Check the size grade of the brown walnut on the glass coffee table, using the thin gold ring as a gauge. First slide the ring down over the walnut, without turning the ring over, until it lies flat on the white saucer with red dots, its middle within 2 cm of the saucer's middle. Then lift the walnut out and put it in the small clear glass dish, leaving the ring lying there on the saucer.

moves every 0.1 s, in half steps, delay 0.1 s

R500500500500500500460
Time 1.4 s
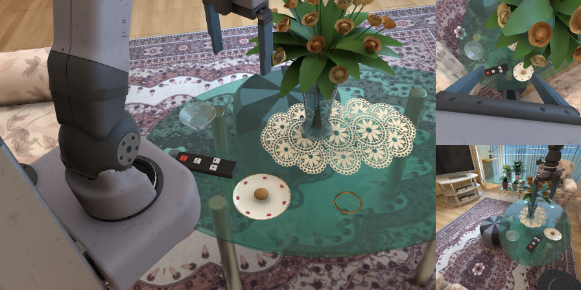C545 R495631441500600499572499430128e461527382

R502506490500500500460
R506514476500500500460
R513526456
R520538436
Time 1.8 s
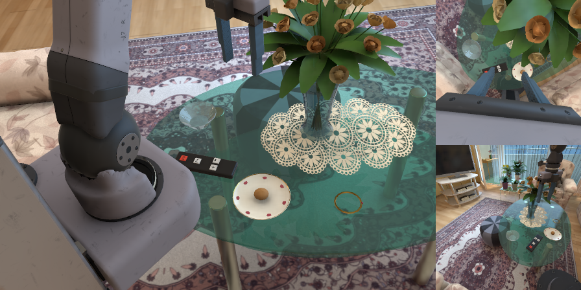C545 R497635434500600499572500430074e462526380

R525548424
R529554416
R531554415
R536556415
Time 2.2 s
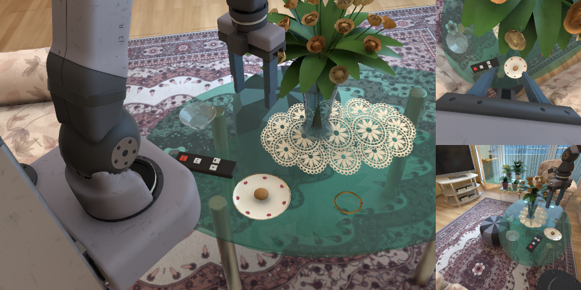C545 R502645419499600500572500430074e464525375

R539558419
R542560420
R547560425499500497500
R553560430
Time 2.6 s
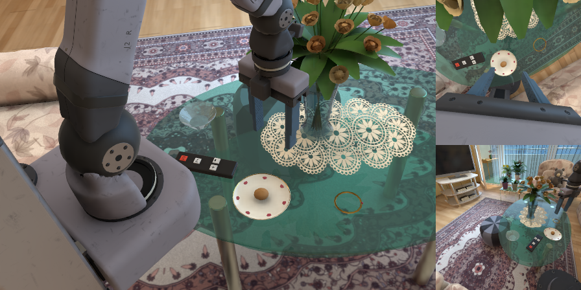C545 R512659400499600500572500430074e473527373

R562562440
R571562453
R578560471
R588558489
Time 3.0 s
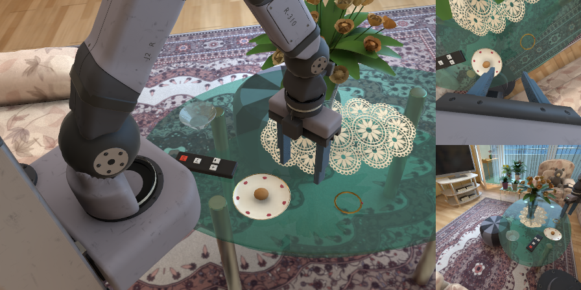C545 R525671392499600500572501430074e488536374

R590558501
R589560507
R582562508
R571566508
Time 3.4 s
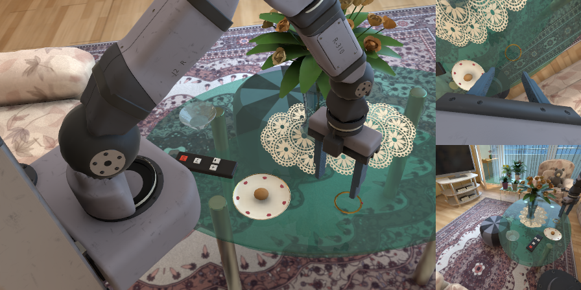C545 R545686392499600499572500430074e503551376

R554560507
R535548505
R518528504
hold
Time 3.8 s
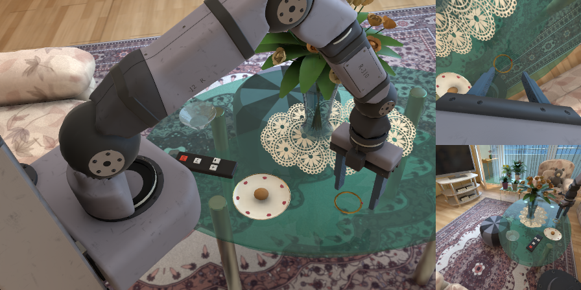C545 R552694393499600499572500430074e509562377

R502502501
hold
hold
R498506505
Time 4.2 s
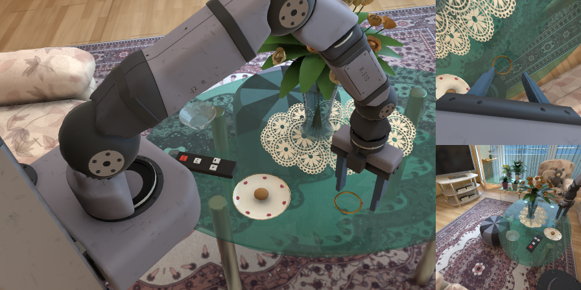C545 R552695393500600500572500430074e509562377

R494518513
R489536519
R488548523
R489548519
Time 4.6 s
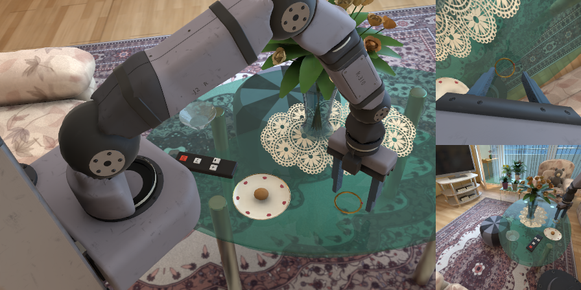C545 R549703397500600499572500430074e510568381

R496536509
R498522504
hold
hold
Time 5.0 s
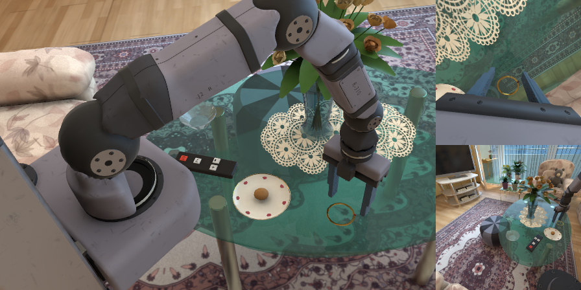C545 R549706398500600500572500431073e511571382

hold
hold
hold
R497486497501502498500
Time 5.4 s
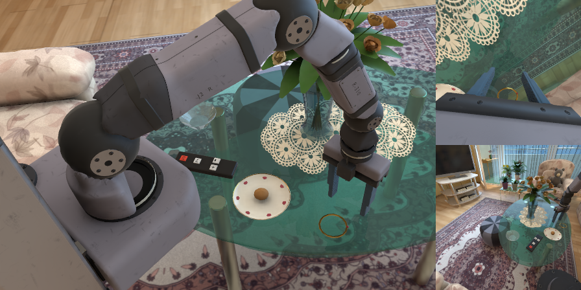C545 R549706398500600500572500431074e511571382

R490472489
R474468464500502500500
R458480442
R454500436500502500500
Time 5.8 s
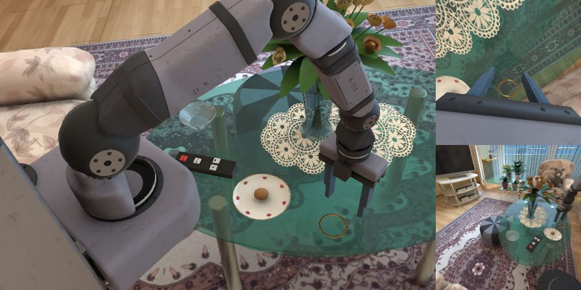C545 R543701389500600500571500430074e509563378

R461518445
R475528467
R490528487
R499518497
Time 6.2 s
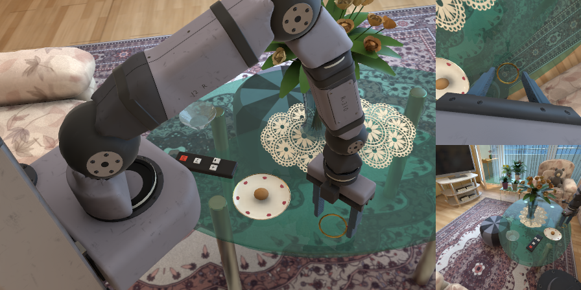C545 R538706383500600500571500429074e511564375

hold
hold
R500502500500500500497
hold
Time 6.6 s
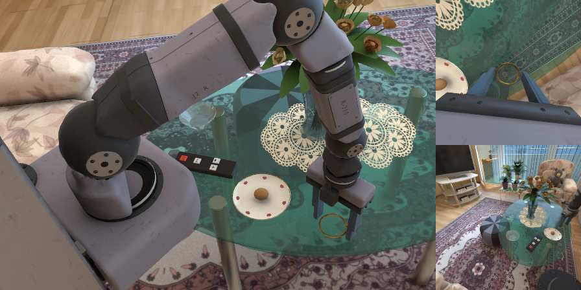C545 R538706383500600500571500429071e511565374

R500502500500500500497
hold
R500502500500500500497
hold
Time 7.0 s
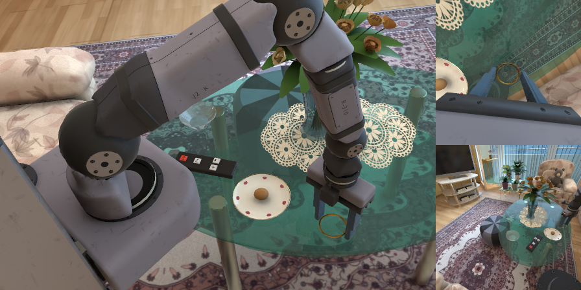C545 R538706383500600500571500429065e511565374

R500502500500500500497
hold
R500502500500500500497
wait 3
R500484500
R497464503
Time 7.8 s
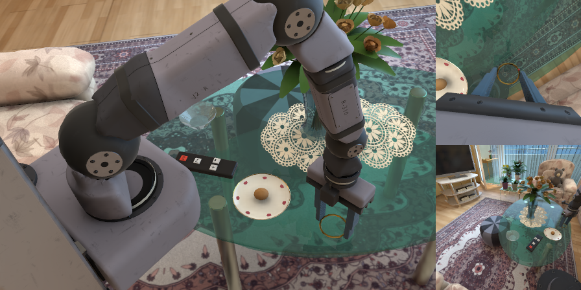C545 R538704383500600500571500429062e511564374

R482440512
R459432523
R433452538
R413482549
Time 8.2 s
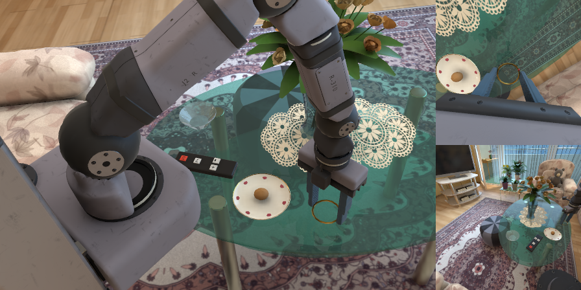C545 R527693389500600500571500429062e503552377

R404500553
R405506552
R407506551
R415506548
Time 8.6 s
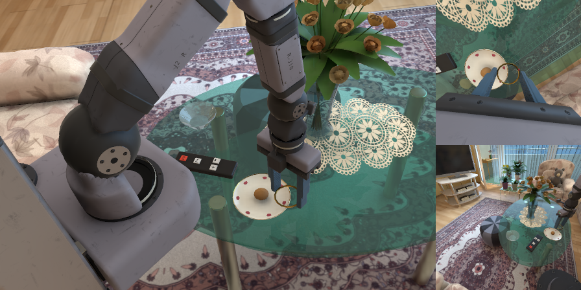C545 R507694400501600500571499429062e494549388

R433506538
R454504525
R476502514
hold
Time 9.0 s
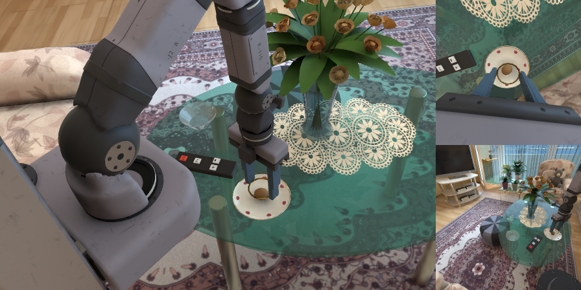C545 R499695405500600500571500429062e488549395

hold
hold
R500512500
R500526500
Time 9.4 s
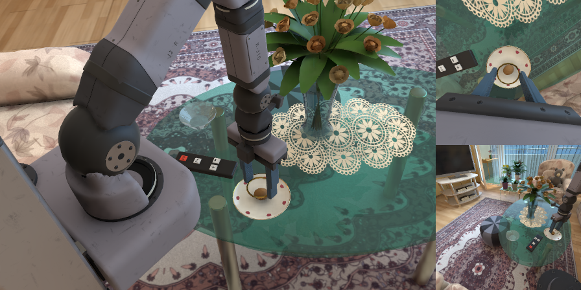C545 R499696405500600500571500429062e489550395

R502536501
R502540501
R502534501
R502524501
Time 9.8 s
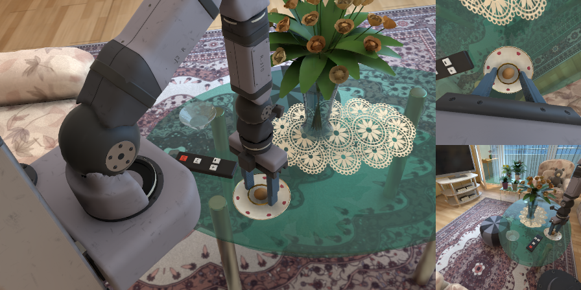C545 R499704405500600500571500429062e492557399

R500512500
hold
hold
R500502500500500500505
hold
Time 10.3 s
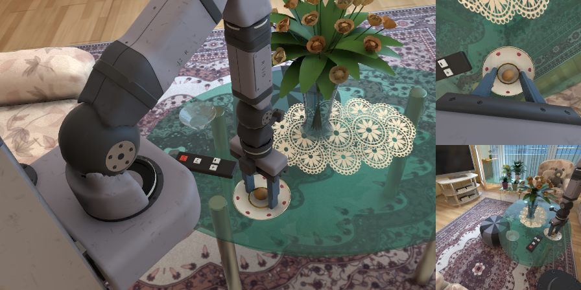C545 R499705405500600500571500429062e493558399

hold
hold
R500496500
R500486500
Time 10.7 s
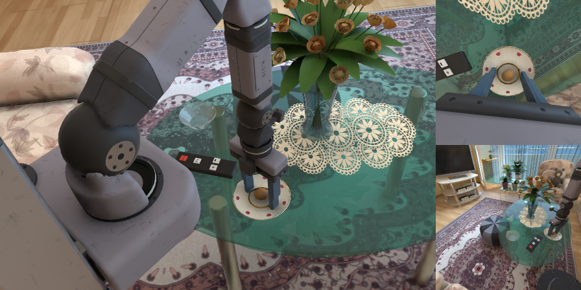C545 R499705405500600500571500429067e493558399

R500484500
hold
hold
hold
R500500500500500500460
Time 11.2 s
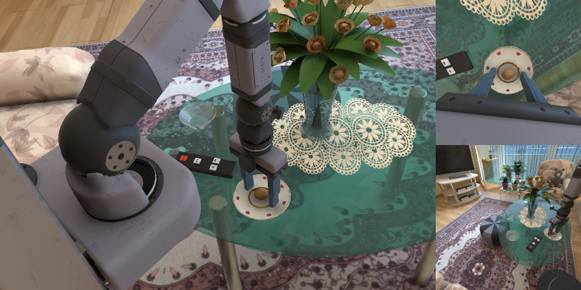C545 R499703405500600500571500429067e492556398

R500500500500500500460
R500500500500500500460
R500500500500500500462
hold
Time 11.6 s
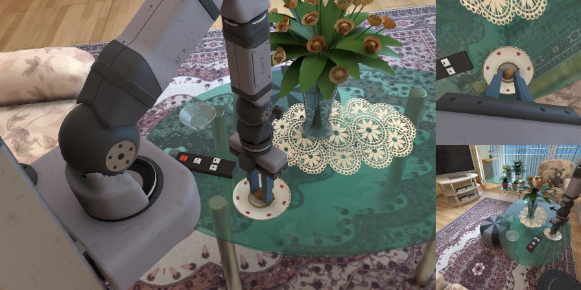C545 R499703405500600500571500429029e492556398

hold
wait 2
R499480502
R498460505
R483444523
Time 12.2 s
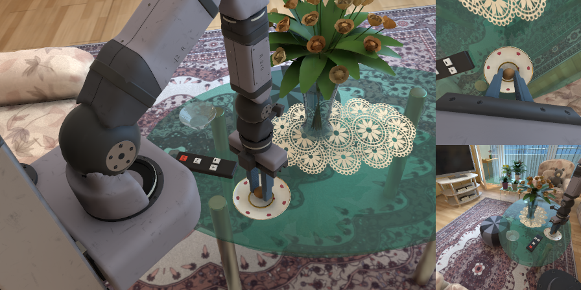C545 R499697406500600500571500429029e490552397

R466440546
R451458570
R440482585
R436498594
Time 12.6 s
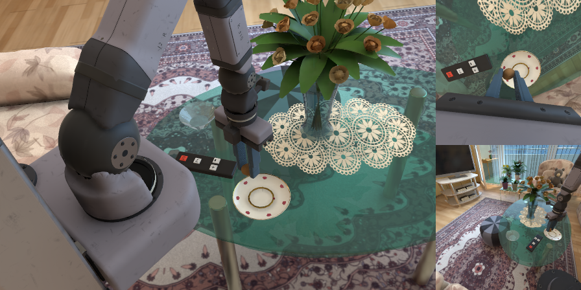C545 R488689421501600499571499429029e477545401

R436502594
R438504595
R440504596
R443504599
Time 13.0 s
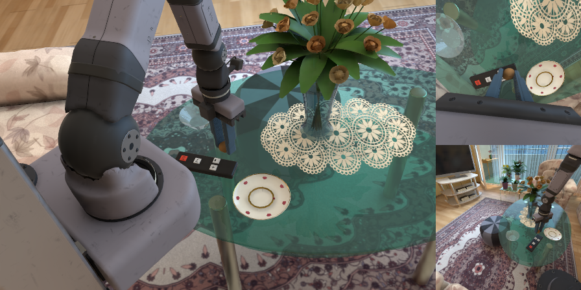C545 R475690442501600499571499429029e465550410

R445504598
R450504598
R449502600
R452502597
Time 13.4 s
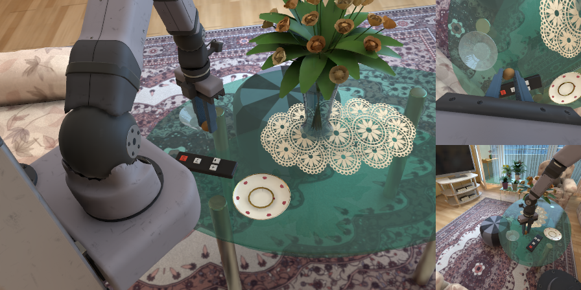C545 R464691464501600499571499429029e457558418

R457504591
R466502570503500503500
R476502548
R489500524502500501500
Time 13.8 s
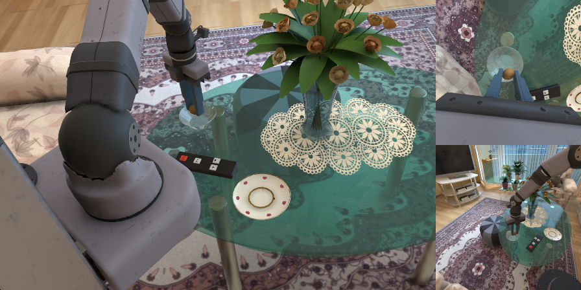C545 R458691476500600500571500429029e453566423

hold
hold
hold
R505512502
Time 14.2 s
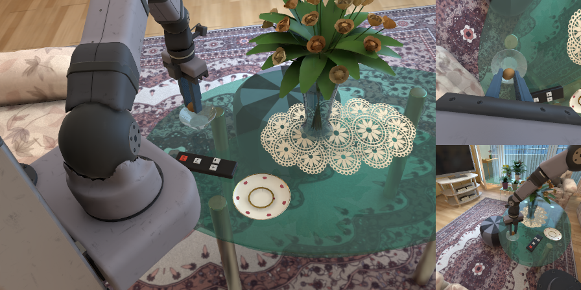C545 R458691477500600500571500429029e452567423

R508526506
R508542506
R505548504
R504540502
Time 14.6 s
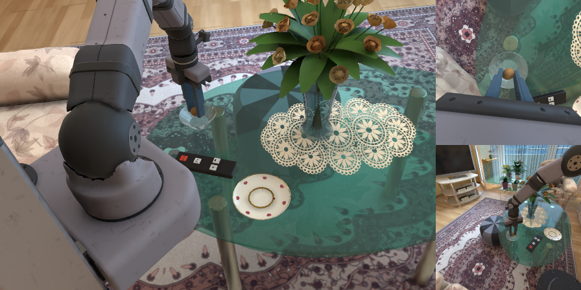C545 R459700478500600500571500429029e453574425

R502528501
hold
hold
R500500500
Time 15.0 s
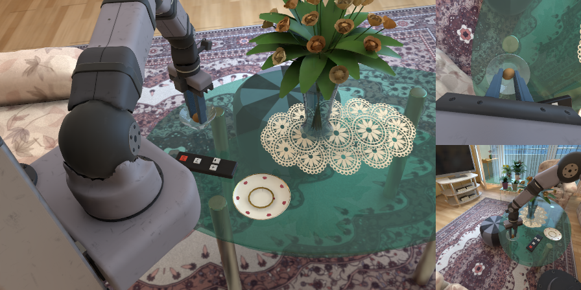C545 R460703478500600500571500429029e454577426

hold
R500500500500500500510
R500500500500500500507
hold
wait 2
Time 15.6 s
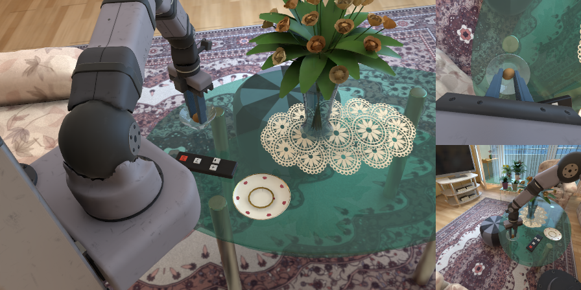C545 R460703478500600500571500429029e454577426

hold
hold
hold
R500496500
R500482500
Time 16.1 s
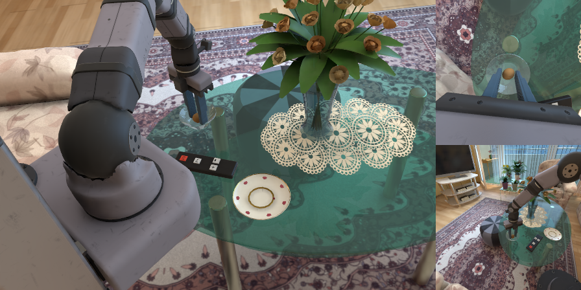C545 R460702478500600500571500429036e454577426

R500464500
R500438500
R500418500
R500408500
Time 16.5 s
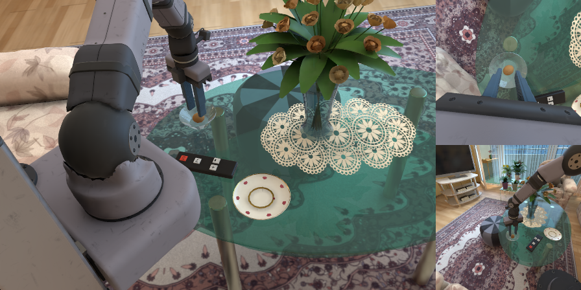C545 R460688478500600501571500429036e453567423

R499412497
R500430500
R500452500
R500478500
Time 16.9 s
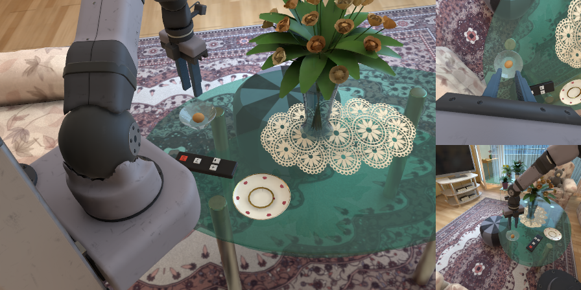C545 R460674478500600500571500429036e453557418

hold
R500500500
hold
R500500500
